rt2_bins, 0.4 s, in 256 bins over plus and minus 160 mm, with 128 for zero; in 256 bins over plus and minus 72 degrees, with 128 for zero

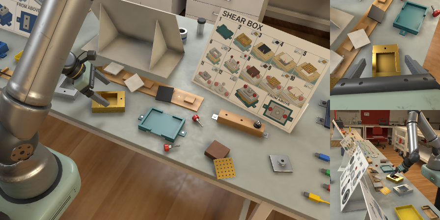R 422 16 62, 34 -55 -76, -85 -53 0, 104. Base. Camera -204 -481 802, 63 27 -73, 43 -90 5

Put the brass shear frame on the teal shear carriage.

0 130 124 112 128 128 125 15 128 128 128
